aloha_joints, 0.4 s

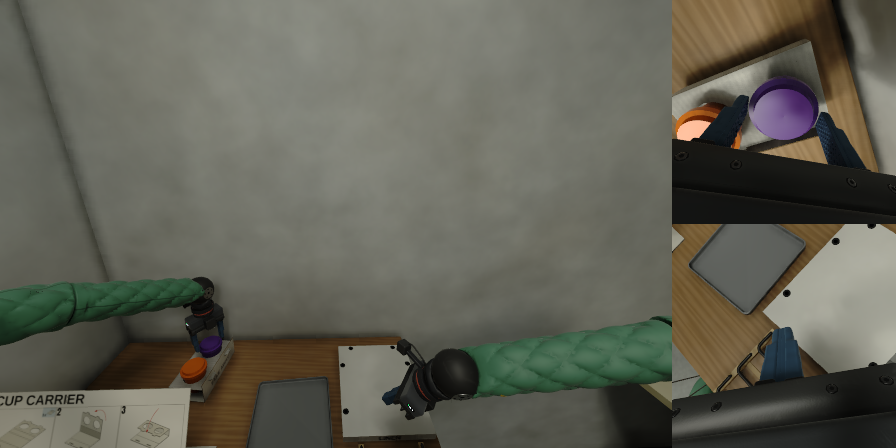R joints 95 68 -123 136 -135 36 -141, 586 -215 957, 42 45 -79, 73 -68 0, 0. L joints 91 35 -119 69 101 -64 74, 947 316 875, 0 0 -100, 67 -74 0, 76. Torso joints 762. Base. Camera 157 -16 1564, 93 -15 -32, -16 -99 0
[1.589, 0.609, -2.068, 1.213, 1.767, -1.117, 1.296, 0.69, 1.662, 1.192, -2.142, 2.369, -2.350, 0.631, -2.454, 0.00, 0.762, 0.000, 0.000, 0.000]

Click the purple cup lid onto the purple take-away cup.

[1.604, 0.617, -2.061, 1.228, 1.766, -1.134, 1.301, 0.69, 1.662, 1.191, -2.142, 2.368, -2.347, 0.629, -2.456, 0.40, 0.762, 0.000, 0.000, 0.000]
